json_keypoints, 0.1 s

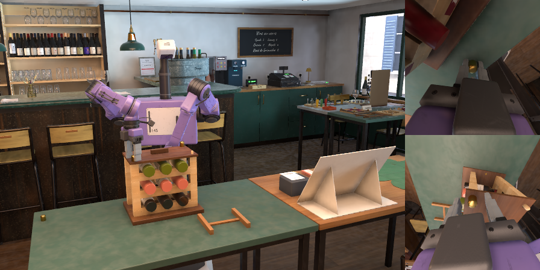R 589 -114 1084, 1 0 -100, -78 -63 -1, 56. L 291 32 815, -1 0 -100, -64 -77 0, 21. Base. Camera 2091 111 1507, -97 4 -22, 5 100 -2
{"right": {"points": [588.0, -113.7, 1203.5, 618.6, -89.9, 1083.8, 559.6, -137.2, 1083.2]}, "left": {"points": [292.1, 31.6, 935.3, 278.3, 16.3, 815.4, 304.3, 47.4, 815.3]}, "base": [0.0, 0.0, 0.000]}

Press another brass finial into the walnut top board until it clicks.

{"right": {"points": [588.2, -113.6, 1207.9, 618.7, -90.0, 1088.1, 559.7, -137.2, 1087.6]}, "left": {"points": [291.8, 31.2, 942.2, 284.8, 23.7, 822.2, 297.6, 39.0, 822.2]}}
